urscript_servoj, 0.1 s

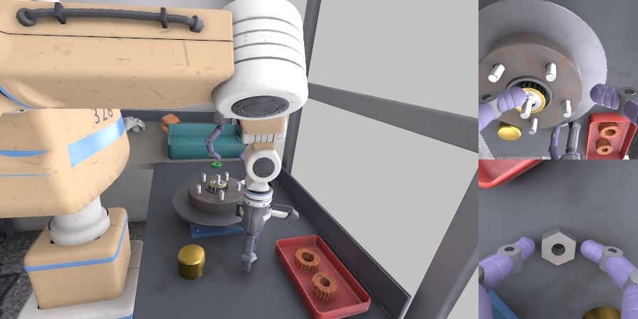R joints 99 14 -123 93 -59 5 -73, 395 -171 16, 0 0 -100, -47 -88 0, 42, tips 0 -30 146, 0 28 147. L joints 112 7 -106 94 -66 20 1, 386 55 161, 0 -16 -99, 100 3 0, 54, tips 0 35 134, 0 -35 134. Torso joints 487. Base. Camera 238 -574 427, 25 89 -38, 97 -24 8
servoj([1.7282, 0.2480, -2.1424, 1.6304, -1.0244, 0.0937, -1.2785]) # right
rq_move(171) # right
set_thumb([0.000, -0.030, 0.146]) # right
set_index([0.000, 0.028, 0.147]) # right
servoj([1.9586, 0.1299, -1.8432, 1.6447, -1.1552, 0.3405, 0.0240]) # left
rq_move(147) # left
set_thumb([0.000, 0.035, 0.134]) # left
set_index([0.000, -0.035, 0.134]) # left
set_torso([0.487])
set_base([0.000, 0.000, 0.0000])

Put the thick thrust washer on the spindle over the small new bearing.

servoj([1.7288, 0.2482, -2.1420, 1.6325, -1.0250, 0.0926, -1.2770]) # right
set_thumb([0.000, -0.029, 0.145]) # right
set_index([0.000, 0.029, 0.147]) # right
servoj([1.9506, 0.1593, -1.8838, 1.6043, -1.1587, 0.3506, -0.0490]) # left
rq_move(146) # left
set_index([0.000, -0.036, 0.135]) # left
set_base([0.000, 0.000, 0.0001])
